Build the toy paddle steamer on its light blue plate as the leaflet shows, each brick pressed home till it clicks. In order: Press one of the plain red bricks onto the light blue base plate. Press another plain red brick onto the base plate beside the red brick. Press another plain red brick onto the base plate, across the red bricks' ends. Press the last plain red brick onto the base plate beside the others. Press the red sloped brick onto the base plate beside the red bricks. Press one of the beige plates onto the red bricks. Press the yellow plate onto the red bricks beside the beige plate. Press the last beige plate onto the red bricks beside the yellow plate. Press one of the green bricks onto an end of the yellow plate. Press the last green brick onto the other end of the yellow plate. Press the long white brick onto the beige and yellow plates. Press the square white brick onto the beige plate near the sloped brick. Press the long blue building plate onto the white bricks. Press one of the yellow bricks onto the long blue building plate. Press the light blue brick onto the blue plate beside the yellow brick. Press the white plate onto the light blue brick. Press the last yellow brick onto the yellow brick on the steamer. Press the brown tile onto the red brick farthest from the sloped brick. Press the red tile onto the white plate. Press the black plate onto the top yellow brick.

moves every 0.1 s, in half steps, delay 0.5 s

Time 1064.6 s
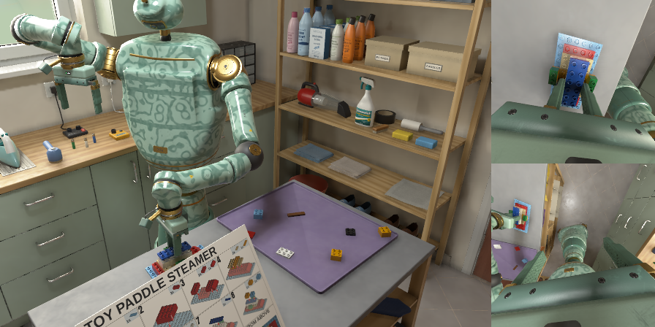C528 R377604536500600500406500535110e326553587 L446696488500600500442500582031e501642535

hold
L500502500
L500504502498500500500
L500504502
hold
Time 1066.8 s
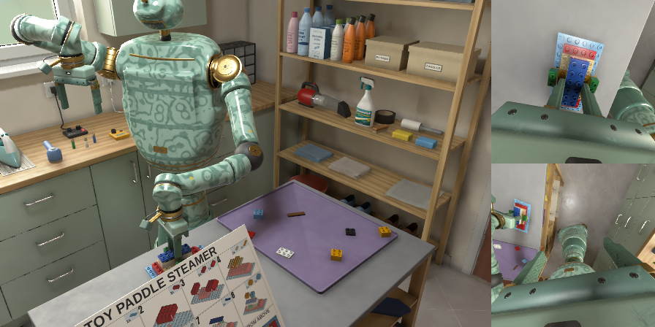C528 R377604536500600500406500535110e326553587 L447698488500600499443501582031e501642536

L500508502
L502502502502500500510
L502500502502500500507
hold
L500496500
L500494500
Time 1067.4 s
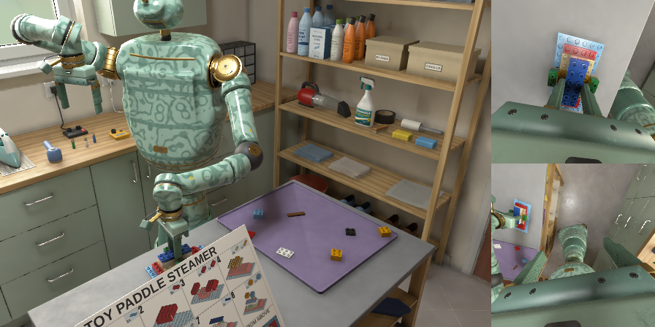C528 R377604537500600500406500535110e326553587 L447698488500600499443501582031e500642536

L500482500
L500474500
L498480502
hold
L498500500
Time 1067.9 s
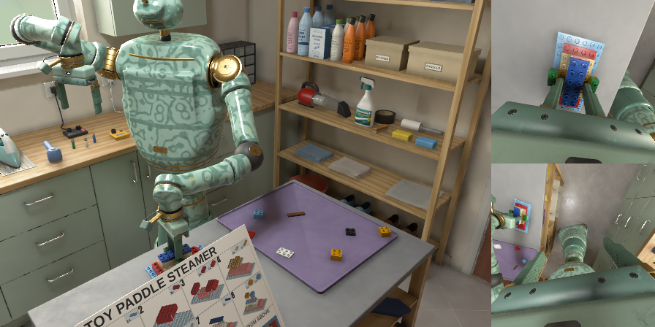C528 R377604536500600500406500535110e326553587 L447698489500600500443500582038e501642536

L498500500500500500470
L500500500
hold
hold
hold
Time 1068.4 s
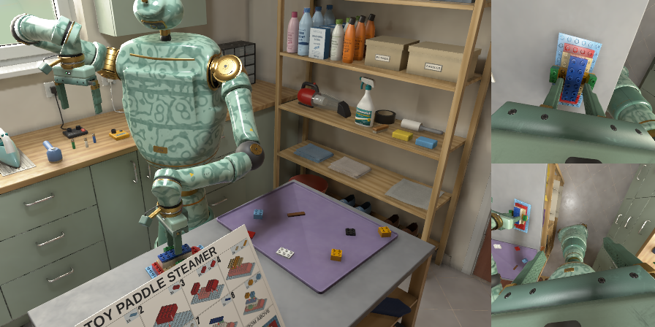C528 R377604536500600500406500535110e326553587 L447694489500600500443500582038e501641535

L500506500
L500514502
L500516502
L500514502
L500520502
L500526502
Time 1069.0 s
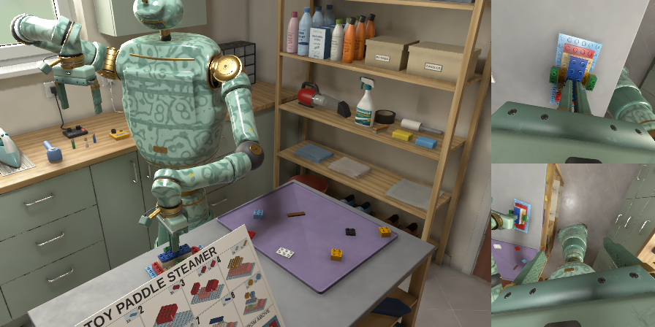C528 R377604536500600500406500535110e326553587 L446695488500600500443500582006e501641535

L500532502
L500536502
L500532502
hold
hold
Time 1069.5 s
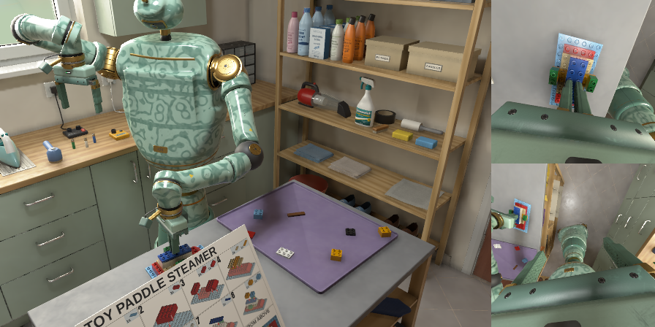C528 R377604537500600500406500535110e326553587 L446696488500600499443501582006e501642535

L502508502
L510488502502498502500e514502504
L546476504500492502500
L588472509500486502540
L614484513500482500500
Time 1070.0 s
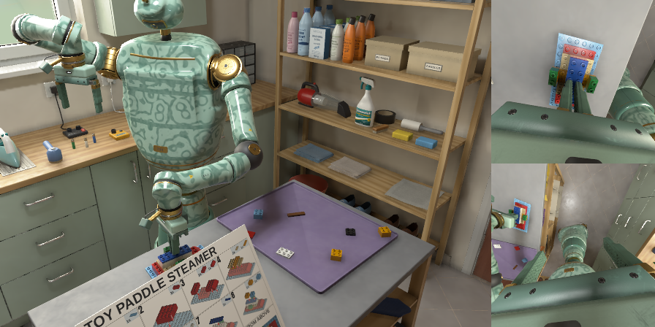C528 R377604537500600500406500535110e326553587 L446697488500600499443501582006e500642535

L624498511500480500500
L628508509502478500500
L628508509502478500500
L628506511500478500500
L626506511500480500500e573466547
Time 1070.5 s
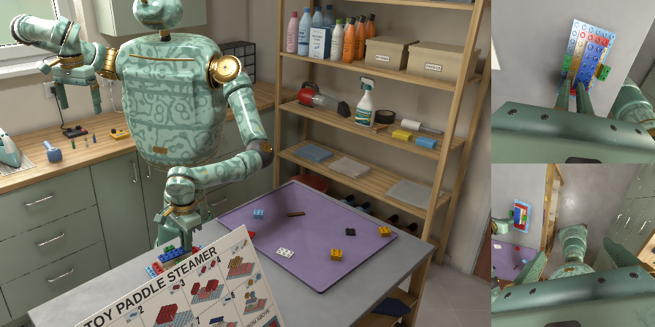C528 R377604537500600500406500535110e326553587 L461693490500600499436500577044e514640538

L626506511500480500500
L626506511500478500500
L624506511500478498500
L628506511502478498500
L628506511502480500500
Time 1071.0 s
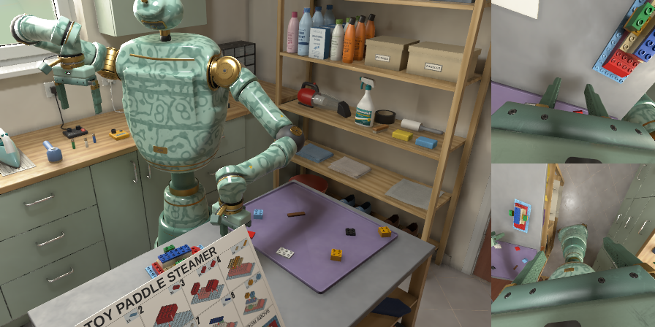C528 R377604536500600500406500535110e326553587 L491694492500600499424500565046e534633547

L628506511500480500500
L626506511498480500500
L626506511500478500500
L622506511500480498500
L612510511500484498500
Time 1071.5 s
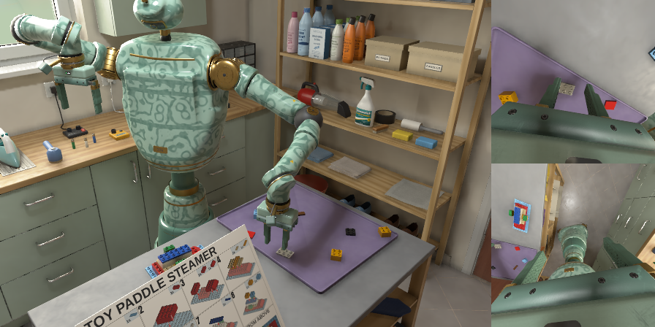C528 R377604536500600500406500535110e326553587 L524696494500600500413500549046e549622558

L586516509500486498500
L558522507500488500500
L526520504
L506516502
L498510500
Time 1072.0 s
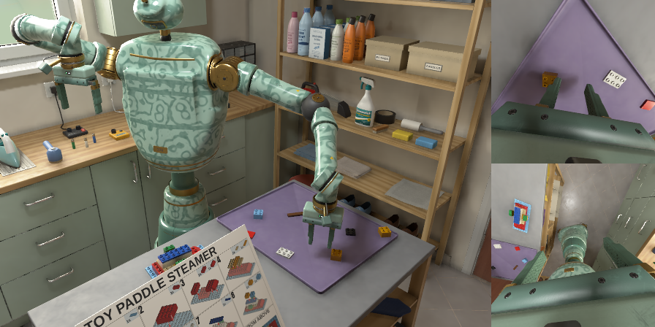C528 R377604536500600500406500535110e326553587 L557697497500600500406500533046e555612562

L498504500500500498500
L500502502
hold
hold
hold
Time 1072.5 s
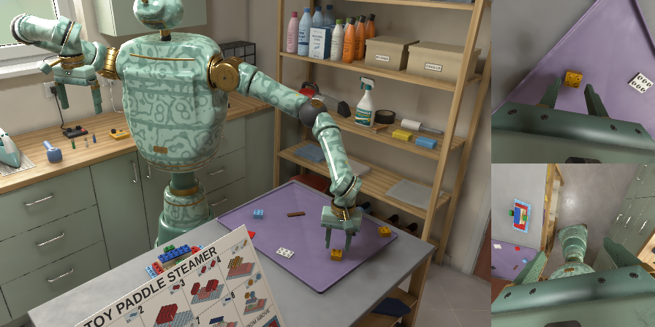C528 R377604536500600500406500535110e326553587 L567702498499600500404499527046e553617562

L500510498500502500500
L502520496500504500500
L500526496500504500500
L500522498
L498516502
hold
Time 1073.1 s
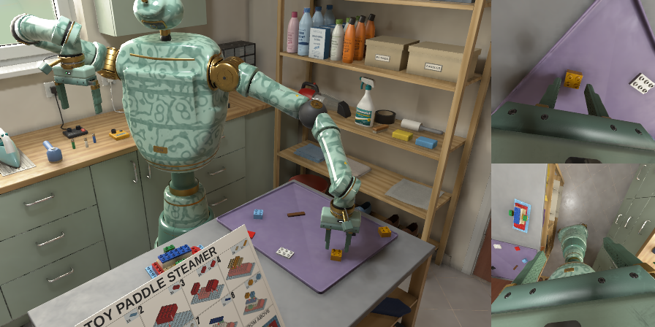C528 R377604536500600500406500535110e326553587 L567702498500600500404500527046e553617562

L500502502
hold
hold
L498500500
hold
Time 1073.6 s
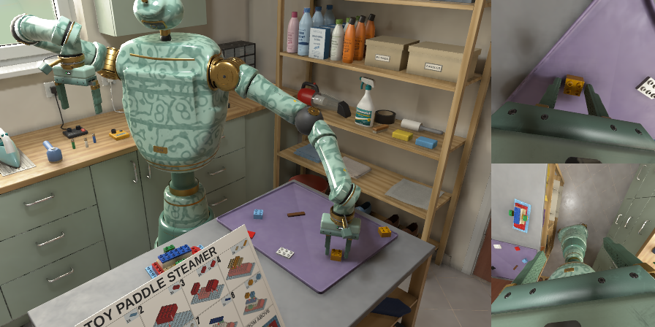C528 R377604536500600500406500535110e326553587 L568708497500600500404500529046e550623560

hold
L500498500500500500475
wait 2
L500500502
hold
L500496500
L500490500
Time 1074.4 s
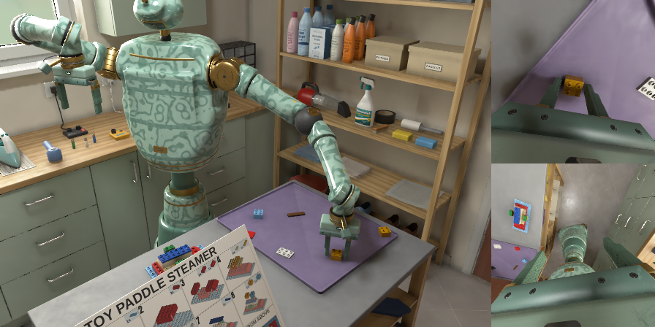C528 R377604536500600500406500535110e326553587 L567708497500600500404500529031e550623560

L502474500
L496456500
L462446496500506500500
L422448493500512500500
L390464491500518502500
L374478489502520502500
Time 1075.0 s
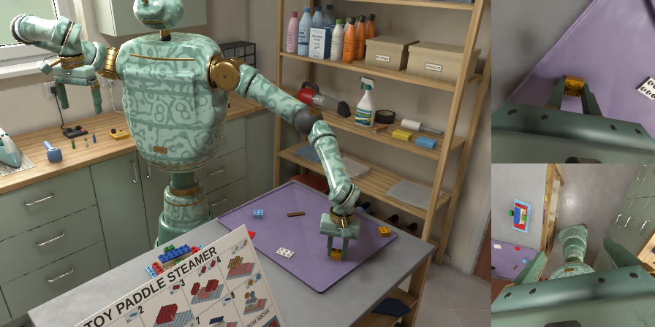C528 R377604536500600500406500535110e326553587 L567707497500600500404500529031e551621561

L368486487502520502500
L368488487500520502500
L366488487500522502500
L366486487500522500500
L366486487500520500500
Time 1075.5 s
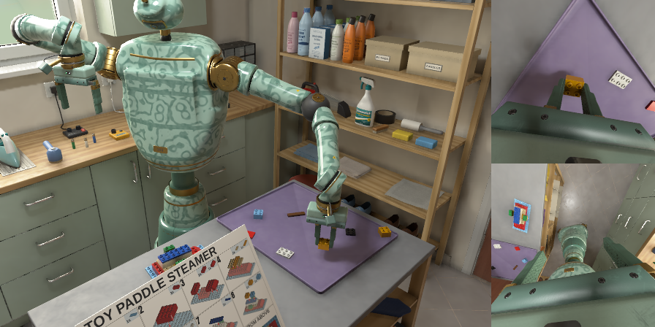C528 R377604536500600500406500535110e326553587 L554696496501600500407501536031e555612562

L370486489500520500500e444556463
L368488489500522502500
L370490489500522502500
L366492487500522500500
L368494489500520500500
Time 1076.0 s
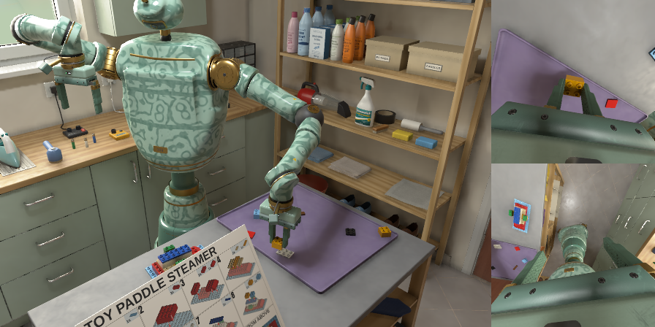C528 R377604536500600500406500535110e326553587 L516693493501600500416501554031e546624554

L368496489500520500500
L370496489498520500500
L374498489498518500500
L382500491500516502500e400518471
L408508495500514502500
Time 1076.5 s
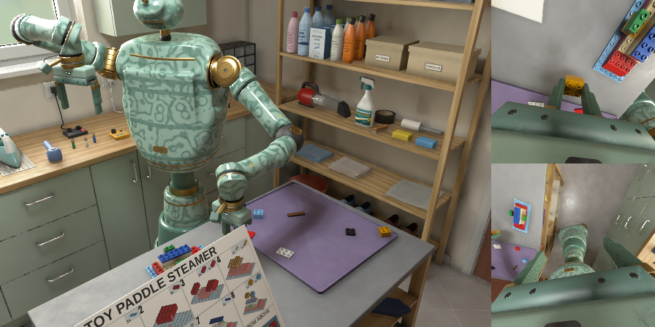C528 R377604536500600500406500535110e326553587 L485691490500600500426500568031e531634545

L440516499498512500500
L472516498498506500500
L492508500
L500504500
hold
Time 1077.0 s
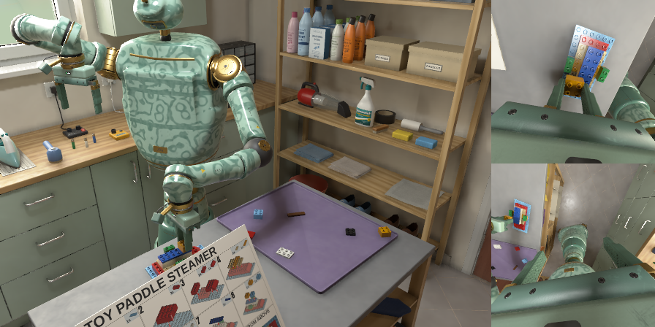C528 R377604536500600500406500535110e326553587 L449691486500600501440499580031e501640533

hold
hold
hold
hold
L502498502
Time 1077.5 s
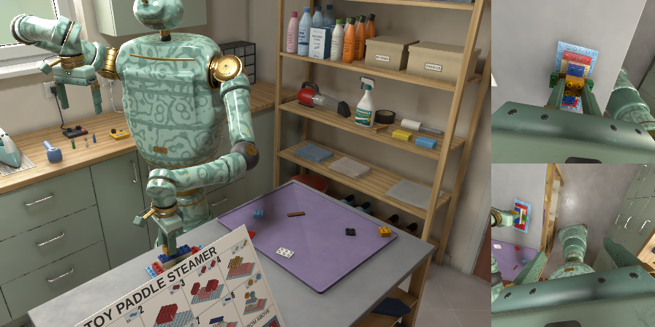C528 R377604536500600500406500535110e326553587 L443694486500600500443500582031e497641533

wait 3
L500502500
L498504500
hold
hold
L500500502
hold
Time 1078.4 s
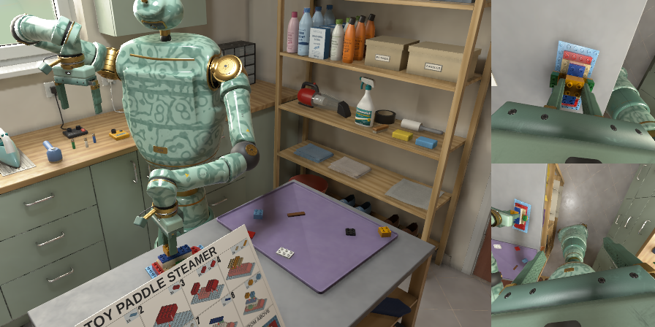C528 R377604536500600500406500535110e326553587 L444694486500600500443500582031e498641534

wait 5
L500500500500502498500
L498502500
L498504500500500500500
L500506500
L500506502
L500508502
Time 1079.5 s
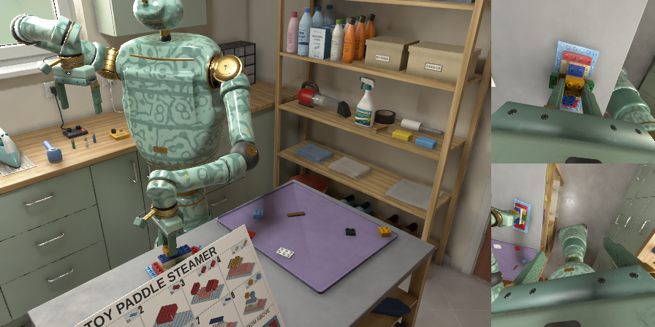C528 R377604536500600500406500535110e326553587 L443694486500600500443500582031e497641534

L500512502
L500514502
L500518502
L500516502
L500516502
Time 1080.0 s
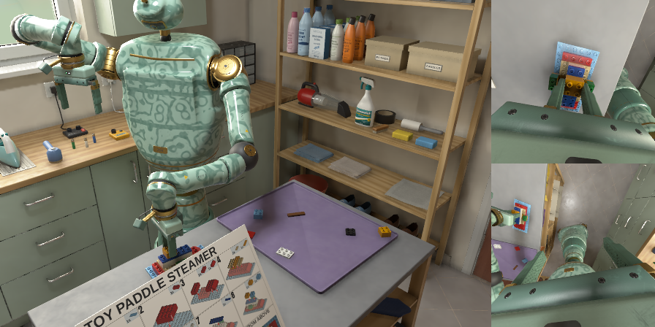C528 R377604536500600500406500535110e326553587 L443695486500600500443500582031e496641534

hold
hold
L500508502
L502502502500500500510
L502500502
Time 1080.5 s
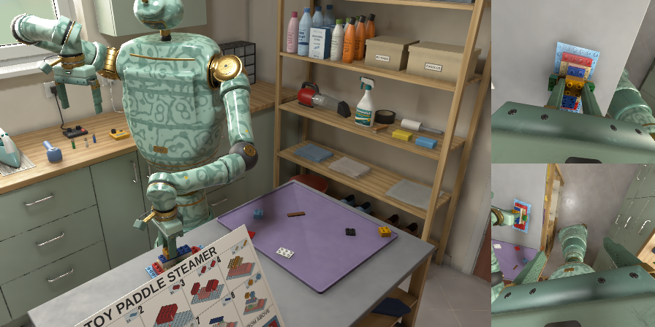C528 R377604537500600500406500535110e326553587 L443696486500600500443500582031e496642534

L500498502
hold
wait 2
L502476500
L506454508500502500500
L532452534500510500500
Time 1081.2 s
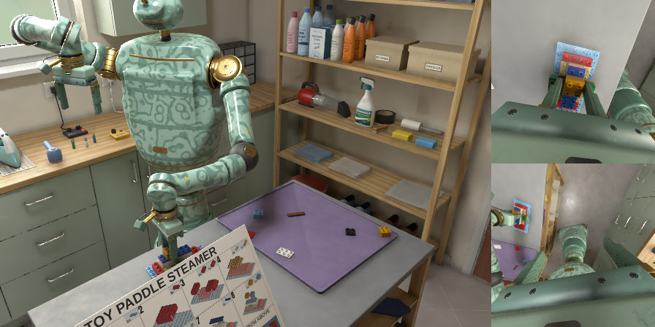C528 R377604536500600500406500535110e326553587 L443696486500600500443500582041e497642534

L563466561500518500505
L583484581502524500500
L589496589502528500500
L591504593502528500500e609488561
L591506593502528500500
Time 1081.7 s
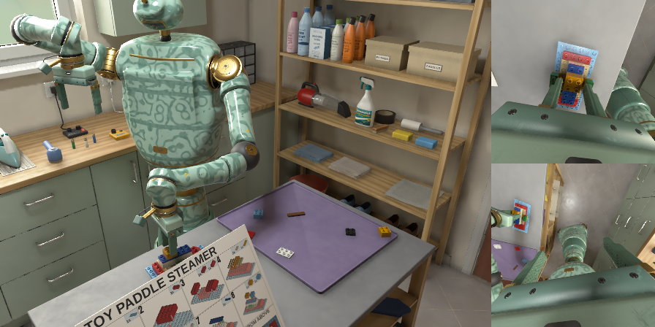C528 R377604536500600500406500535110e326553587 L444692487500600499444501583041e498640533

L591510593502528500500
L591516593502528500500
L591522593502528498500
L591524591502526498500
L589524589500526500500
